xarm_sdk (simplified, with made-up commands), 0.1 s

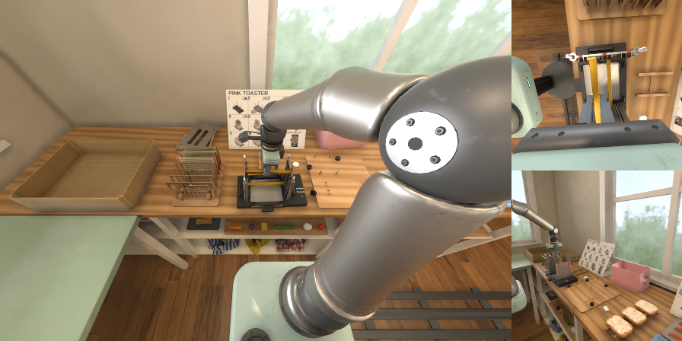R 409 109 1001, -1 6 -100, 100 3 -1, 11. Base. Camera 9 150 1481, 64 0 -77, 0 -100 0
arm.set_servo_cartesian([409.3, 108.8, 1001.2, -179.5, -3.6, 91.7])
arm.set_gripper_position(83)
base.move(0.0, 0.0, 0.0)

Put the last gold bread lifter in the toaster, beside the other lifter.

arm.set_servo_cartesian([409.2, 107.9, 994.2, -180.0, -3.1, 91.7])
arm.set_gripper_position(0)
base.move(0.0, -0.2, 0.0)
